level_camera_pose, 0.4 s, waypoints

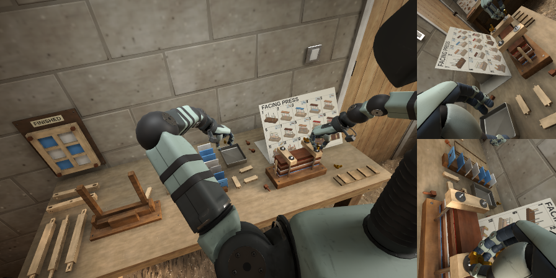R 388 603 669, 1 100 1, -83 0 56, 8, tips 12 26 105, 21 46 106, 5 47 105, -8 36 47. L 2 560 675, 0 100 0, -82 0 -57, 41, tips 13 -12 105, 20 -66 105, 5 -66 105, -8 -34 55. Base. Camera 779, -7 61 79, 99 12 0
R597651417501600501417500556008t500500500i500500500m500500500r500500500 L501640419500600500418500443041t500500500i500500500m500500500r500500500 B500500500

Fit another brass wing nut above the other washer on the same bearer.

R597652417501600501417500556000t502511497i498493497m500496498r500499500 L501640419500600501418500443041
